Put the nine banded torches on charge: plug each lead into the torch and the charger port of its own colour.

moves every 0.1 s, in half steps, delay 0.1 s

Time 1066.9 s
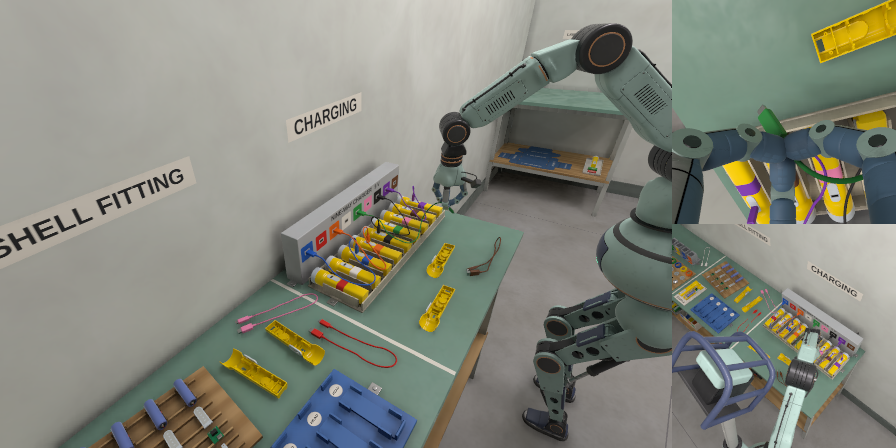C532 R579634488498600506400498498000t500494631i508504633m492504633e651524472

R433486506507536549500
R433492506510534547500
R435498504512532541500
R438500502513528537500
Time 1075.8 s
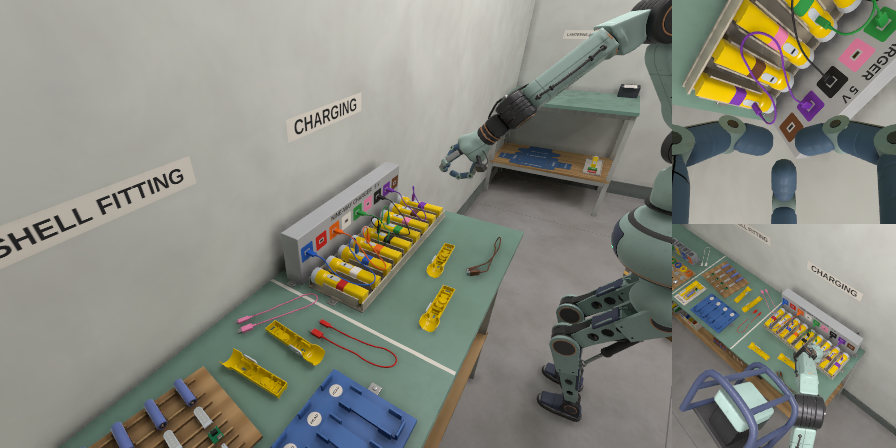C532 R581610497449579534429439535019t500483633i515509632m485509633e685513479

hold
R502502496497494494500
R503504490495488487500
R505506486494482483500
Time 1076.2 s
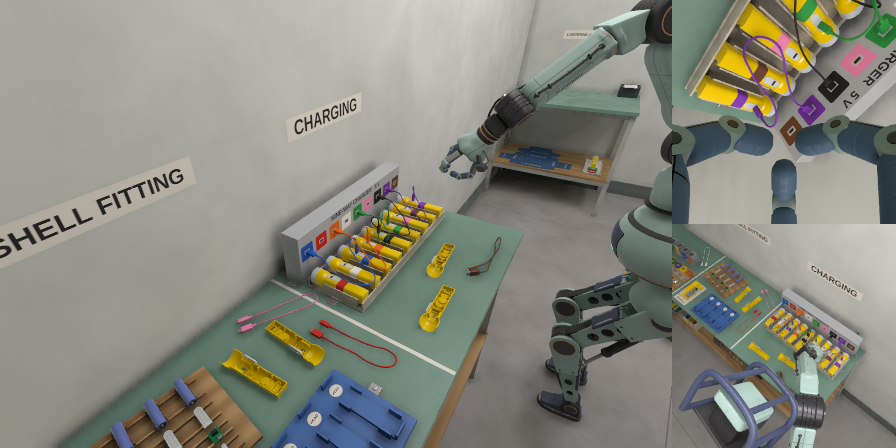C532 R581611496451581531426442534019t500483633i515509632m485509633e685513479

R510508483492476477500
R510508481491468473500
R508510477491458471500
R508512475493450469500
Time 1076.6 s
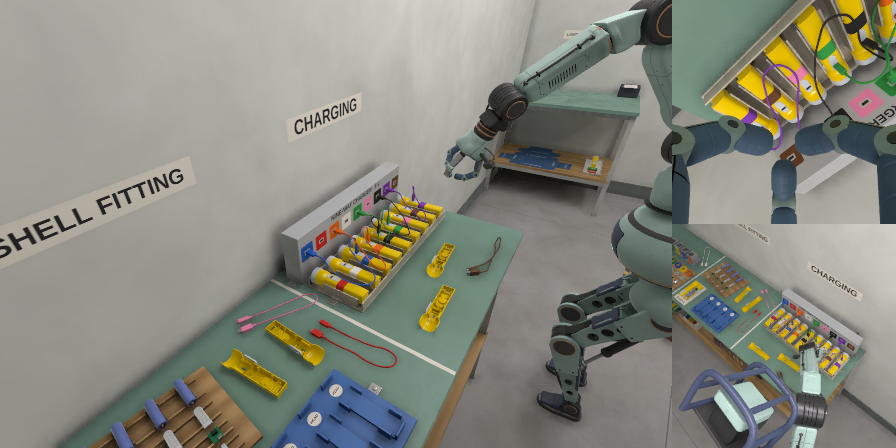C532 R583613492461591517411458520019t500483633i515509632m485509633e684514480

R511514473497444468500
R511514473501440472500
R508512475502438476500
R508512475504438478500
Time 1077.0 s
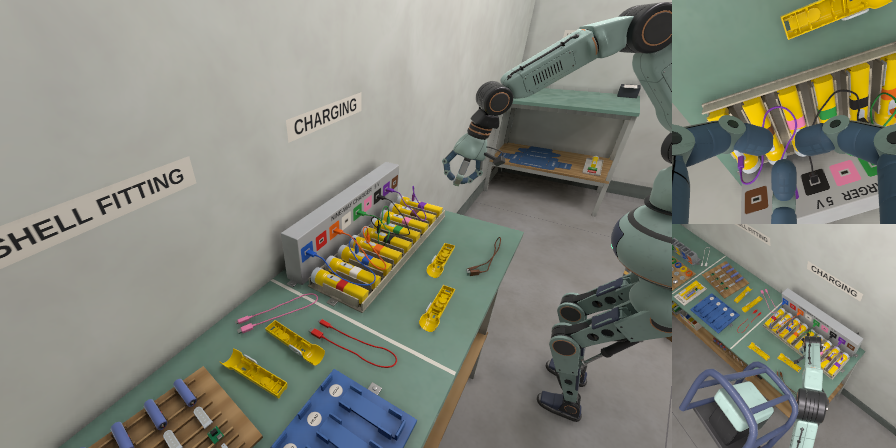C532 R586616485478598503404479480019t500483633i515509632m485509633e679518481

R508514475506436482500
R508512477505434486500
R506510476505434490500
R506512476507434493500
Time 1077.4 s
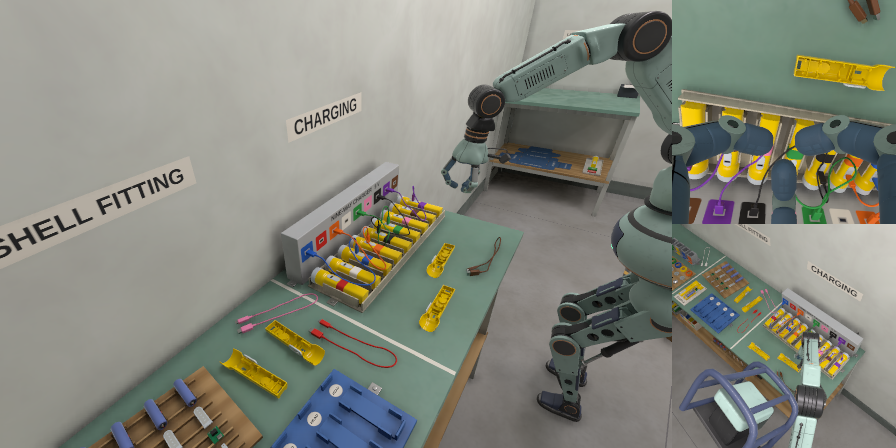C532 R588618480490600499424492436019t500483633i515509632m485509633e675522480

R506514476507434493500
R504512474505434494500
R504510474504434496500
R506512474506434497500
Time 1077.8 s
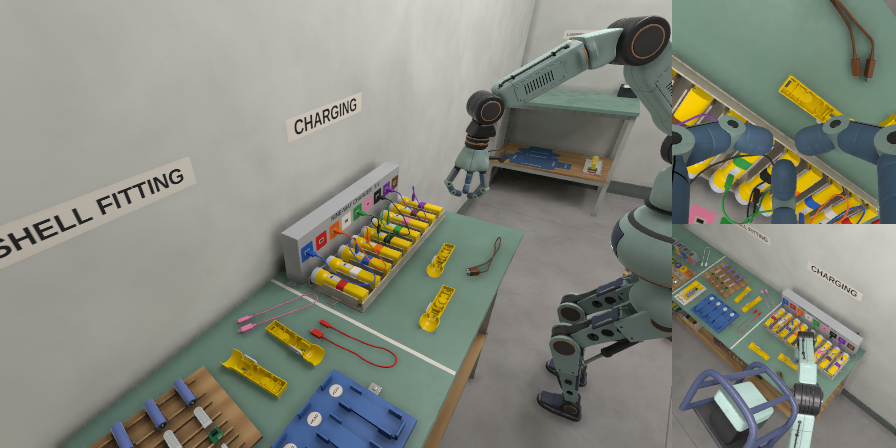C532 R590621474496600499471498404019t500483633i515509632m485509633e672524477

R506514474506434497500
R507512473506436499500
R507512473508436501500
R507512471510434501500
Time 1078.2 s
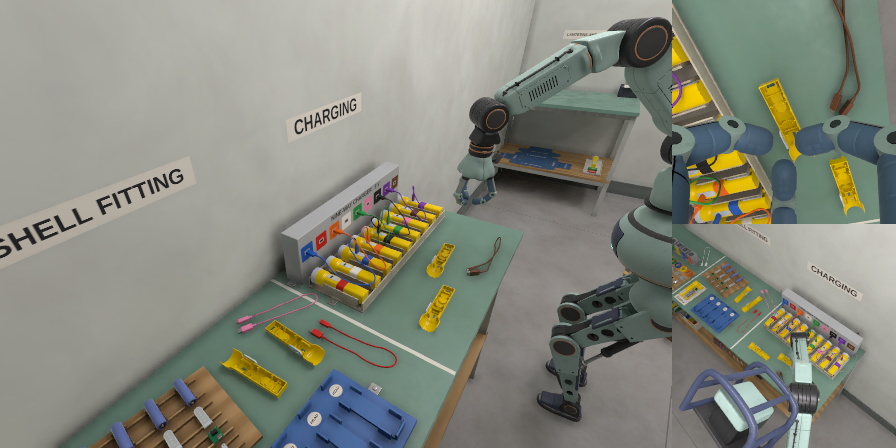C532 R591624468497600502514503401019t500483633i515509632m485509633e671524475

R507512471512436501500
R507512469514436505500
R507512469515436509500
R509514467517438514500
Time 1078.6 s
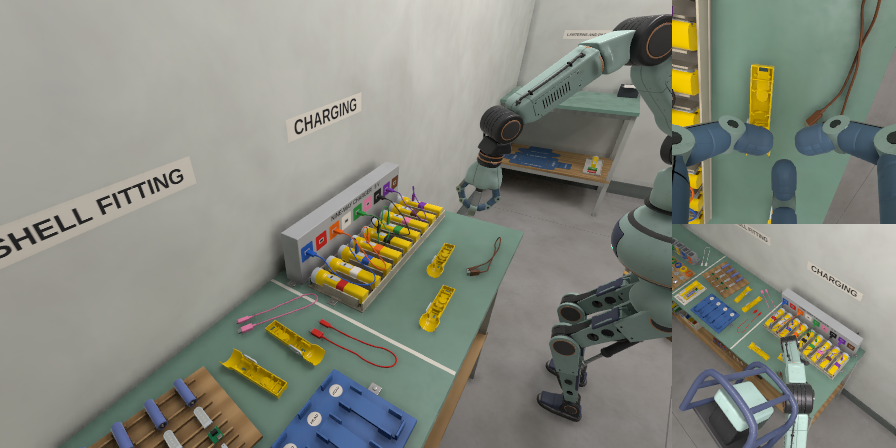C532 R592626462491599509560513421019t500483633i515509632m485509633e673523471

R509516465518440518500
R511518467520444524500
R511522467517448528500
R513530465513458527500
